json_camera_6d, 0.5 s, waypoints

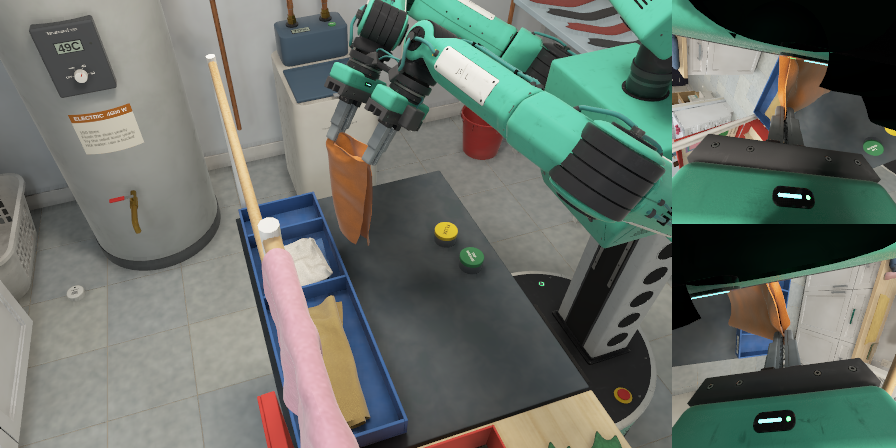R -1 -168 1004, -40 87 30, -64 -3 -77, 4. L 63 -120 956, -45 82 35, 65 3 76, 3. Base. Camera 923, -5 -70 -71
{"right": {"position": [-0.001, -0.168, 1.004], "rotation": [0.659, 0.495, -0.566, -0.639, -0.029, -0.769], "gripper": 0.004}, "left": {"position": [0.063, -0.120, 0.956], "rotation": [-0.613, -0.573, 0.544, 0.647, 0.032, 0.762], "gripper": 0.003}, "base": [0.000, 0.000, 0.000]}

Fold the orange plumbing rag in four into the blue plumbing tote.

{"right": {"position": [-0.044, -0.172, 1.014], "rotation": [0.446, 0.610, -0.655, -0.682, -0.243, -0.690], "gripper": 0.006}, "left": {"position": [-0.001, -0.112, 0.957], "rotation": [-0.386, -0.673, 0.631, 0.690, 0.244, 0.682], "gripper": 0.005}, "base": [0.000, 0.000, 0.000]}
